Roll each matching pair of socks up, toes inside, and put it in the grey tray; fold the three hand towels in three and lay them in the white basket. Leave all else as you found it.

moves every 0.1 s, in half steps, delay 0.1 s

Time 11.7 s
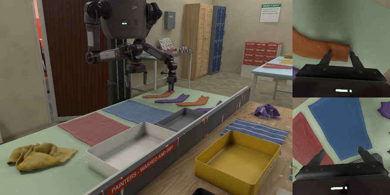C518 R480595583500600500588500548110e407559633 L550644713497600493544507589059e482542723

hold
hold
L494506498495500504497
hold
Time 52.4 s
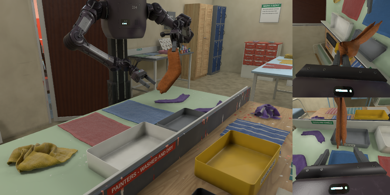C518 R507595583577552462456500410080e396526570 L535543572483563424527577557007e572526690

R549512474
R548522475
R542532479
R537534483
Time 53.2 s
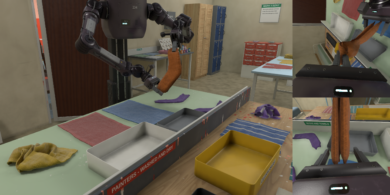C518 R525604574575553461454500411080e410531572 L536543572483563424527577557007e572526690

hold
hold
hold
hold
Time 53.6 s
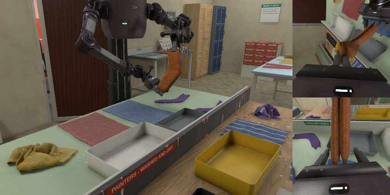C518 R525605574575553461454500411080e410531572 L535543572483563424527577557007e572526690

R497500500500500500492
hold
hold
R499498502
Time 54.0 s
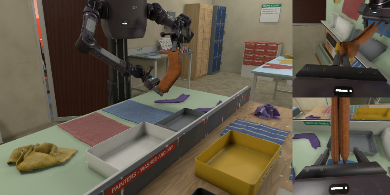C518 R525605573575553461454500411080e410531572 L535543572483563424527577557007e572526690

hold
R499498502500500500492
hold
R497498500500500500492
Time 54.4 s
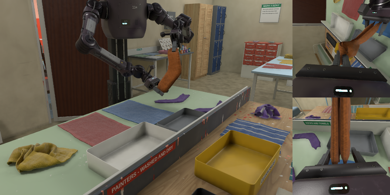C518 R525605574575553461454500411064e410531572 L535543572483563424527577557007e572526690

hold
R496498502500500500492
hold
R497498500500500500492
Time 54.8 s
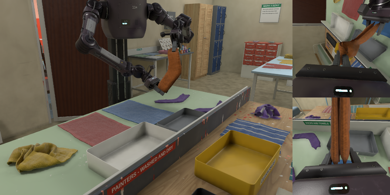C518 R525605574575553461454500411048e410531572 L535543572483563424527577557007e572526690

hold
R499498502501500498492
hold
R497500500500500500492
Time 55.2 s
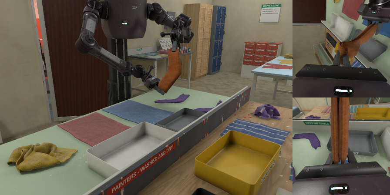C518 R525605573575553461454500411032e410531572 L535543572483563424527577557007e572526690

hold
R499498502498500499492
hold
R498498503500500500493
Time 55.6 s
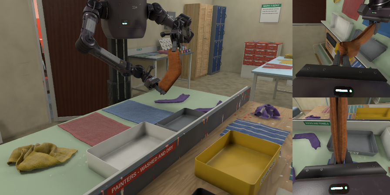C518 R525605573575553461454500411016e410531572 L535543572483563424527577557007e572526690

hold
R497498500500500500497
hold
R497498500500500500497
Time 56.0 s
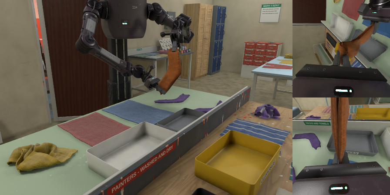C518 R525605574575553461454500411004e410531572 L535543572483563424527577557007e572526690

hold
hold
hold
hold
R497500500505504496500 L496500505
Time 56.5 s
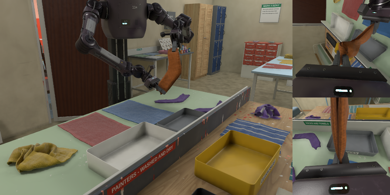C518 R525605573575553461454500411004e410531572 L535543572483563424527577557007e572526690

R497500500510506493500 L499502509
R497500500515510489500 L499504514
R499498502519516487500 L502506518497502500500
R498498503523518485500 L502508521
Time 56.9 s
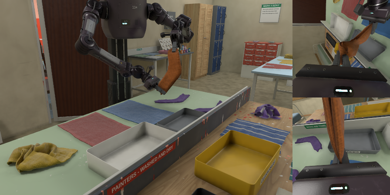C518 R525605573576552461449511415004e409532573 L536544574482563424527577557007e572526692

R499498502527520483500 L501508523498502503500
R497498500527520483500 L500508520
R497498500527518483500 L500508520
R497498500527518483500 L499510519497502500500
